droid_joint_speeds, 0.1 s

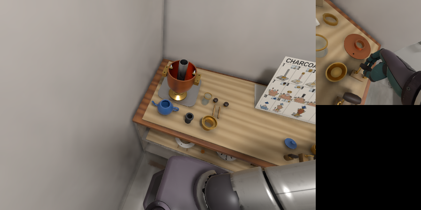R joints 60 52 5 80 -51 28 73, 373 -552 83, -1 5 -100, 1 -100 -5, 14, tips 15 32 124, 24 61 125, 6 61 125, -10 40 60, -21 40 55. Torso joints 654. Base. Camera 5 175 764, 48 18 -86, 35 -94 0

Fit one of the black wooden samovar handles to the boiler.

[0.02, -0.06, 0.03, 0.00, 0.05, 0.05, -0.08, 1.00, 0.000, 0.000, 0.000, 0.000, 0.000, 0.000, 0.000, 0.000, 0.000, 0.000, 0.005, -0.012, 0.000, 0.000, 0.000, 0.000, 0.000, 0.000, 0.00]
